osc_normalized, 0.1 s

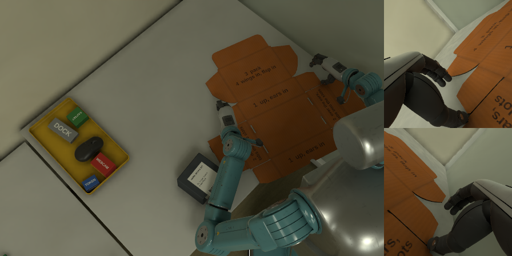R 514 -274 789, 38 4 -93, 92 9 38, 59, tips 17 10 125, 21 84 125, 4 84 125. L 526 128 789, 36 -9 -93, -89 25 -38, 61, tips 15 -9 124, 21 -85 125, 4 -85 125. Base. Camera 11 535 2180, 36 -19 -92, -49 -87 -1

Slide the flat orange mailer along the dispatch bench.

[-0.070, -0.025, 0.000, 0.001, 0.002, -0.037, -0.38, 0.000, 0.000, 0.000, 0.000, 0.000, 0.000, 0.000, 0.000, 0.000, -0.008, -0.029, 0.000, -0.002, 0.000, -0.040, -0.33, 0.000, 0.000, 0.000, 0.000, 0.000, 0.000, 0.000, 0.000, 0.000, 0.000, 0.000, 0.000]
